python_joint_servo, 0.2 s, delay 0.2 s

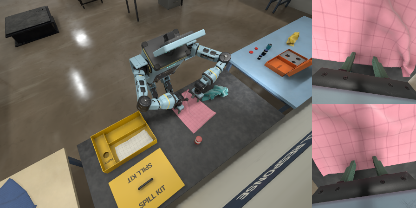R joints 116 28 -109 113 82 -72 -8, 415 -93 813, 0 1 -100, 100 7 0, 50. L joints 117 34 -111 117 80 -72 -1, 411 130 814, 0 1 -100, -100 -7 0, 50. Torso joints 402. Base. Camera 902 -546 1973, -48 23 -85, 52 85 -6
right.servo_j([2.027, 0.490, -1.906, 1.979, 1.423, -1.257, -0.132])
right.gripper.move(0.050)
left.servo_j([2.048, 0.593, -1.938, 2.044, 1.403, -1.252, -0.019])
left.gripper.move(0.050)
torso.move(0.402)
base.move(0.000, 0.000, 0.000)

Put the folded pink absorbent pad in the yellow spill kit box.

right.servo_j([2.021, 0.491, -1.908, 1.971, 1.428, -1.253, -0.142])
right.gripper.move(0.046)
left.servo_j([2.042, 0.594, -1.937, 2.036, 1.407, -1.247, -0.029])
left.gripper.move(0.046)
